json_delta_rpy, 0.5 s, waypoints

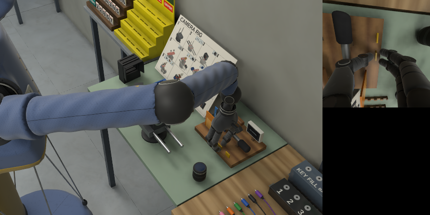R 850 -163 47, -7 -3 -100, -93 -36 8, 15, tips 0 -19 177, 15 18 178, -15 18 178. Base. Camera 406 -1204 1342, 14 70 -70, 98 -20 -1

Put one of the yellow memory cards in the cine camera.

{"arm": {"position": {"x": 0.3, "y": 0.3, "z": -0.6}, "rotation": {"roll": 0.1, "pitch": 0.0, "yaw": 0.0}, "grip": 0.03, "thumb": {"thumb_x": 0.0, "thumb_y": 5.0, "thumb_z": 0.0}, "index": {"index_x": 0.0, "index_y": -5.0, "index_z": 0.0}, "middle": {"middle_x": 0.0, "middle_y": -5.7, "middle_z": 0.1}}}
